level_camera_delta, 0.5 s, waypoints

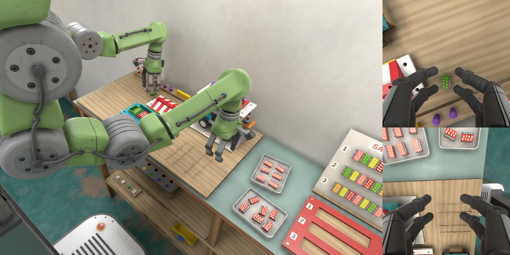R 124 608 539, 0 100 0, -66 0 -75, 50, tips 19 -33 147, 18 33 147, -18 33 147, -18 -33 147. L -165 671 968, -19 98 -9, -43 0 90, 28, tips 18 22 147, 18 -22 146, -18 -22 146, -18 22 146. Base. Camera 732, 3 69 72, 100 -4 0

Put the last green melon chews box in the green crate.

R500501500500500500501i500500500m500500500r500500500 L498525500499500499501t500500500i500501500m500500500r500499500 B500500500
